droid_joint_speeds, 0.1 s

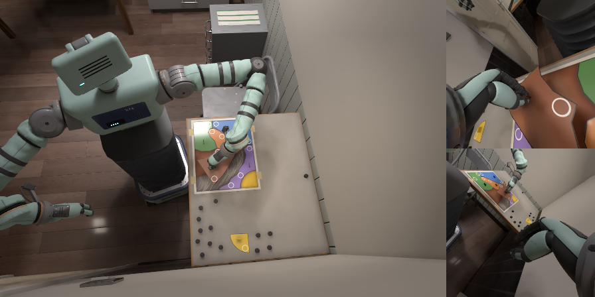R joints 59 71 -17 117 142 -104 19, 400 -197 283, 0 1 -100, 27 96 0, 15, tips 13 25 105, 18 53 105, 3 54 105. L joints 9 92 -15 129 124 -58 -29, 334 279 85, 1 1 -100, -26 96 1, 0, tips 13 -34 104, 18 -45 105, 3 -46 105. Torso joints 252. Base. Camera 648 151 1137, -33 17 -93, 36 93 4

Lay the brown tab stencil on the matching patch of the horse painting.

[0.00, 0.00, 0.00, 0.00, 0.00, 0.00, 0.00, 0.81, 0.000, 0.000, 0.000, 0.000, 0.000, 0.000, 0.000, 0.000, 0.000, 0.27, -0.35, -0.33, 0.03, 0.31, -0.80, -0.69, 1.00, 0.000, 0.000, 0.000, 0.000, 0.000, 0.000, 0.000, 0.000, 0.000, 0.000, 0.000, 0.000, 0.00]
